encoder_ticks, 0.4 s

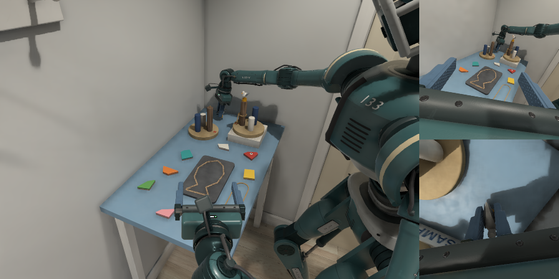R joints 52 57 -46 39 -104 75 -50, 496 -601 39, 15 7 -99, 42 -91 0, 18. L joints 14 35 1 105 -65 74 -64, 448 176 262, 20 -98 -7, -98 -20 -5, 110. Torso joints 404. Base. Camera 394 585 673, 11 -82 -56, -99 -14 2
2636,2691,1529,2497,865,2904,1481,18,2208,2447,2059,3237,1311,2891,1322,110,404,0,0,2048

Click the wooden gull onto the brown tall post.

2698,2760,1531,2622,866,3016,1528,0,2208,2447,2059,3237,1311,2891,1322,110,404,0,0,2048
